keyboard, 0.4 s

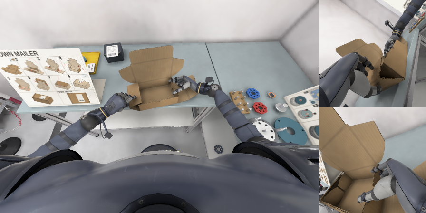R 78 536 394, -92 33 -20, -23 -5 97, 51, tips 25 1 127, 20 89 128, 6 45 65, -10 42 57, -22 42 52. L -153 529 294, 45 64 62, -64 72 -27, 30, tips 15 -15 124, 15 -78 125, 6 -43 74, -10 -40 66, -22 -39 60. Base. Head -2 64. Camera 1450, 0 90 44, 100 0 0

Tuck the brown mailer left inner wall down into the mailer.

R> z2 L> d18 f1 w5 k2 q1 j12 thumb 0 -1 0
